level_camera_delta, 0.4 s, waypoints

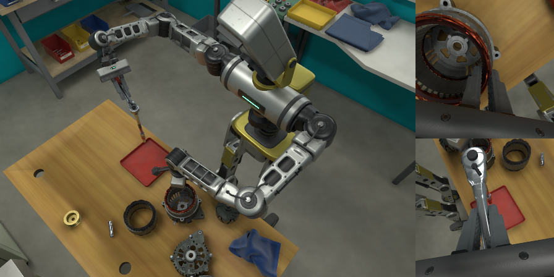R -308 798 762, 35 76 -54, -84 1 -53, 13. L -99 1051 521, 3 100 4, 14 -5 99, 11. Base. Camera 1176, 0 82 58, 100 0 0

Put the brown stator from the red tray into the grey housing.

R501498500500500500487 L501505500490499502489 B500500500
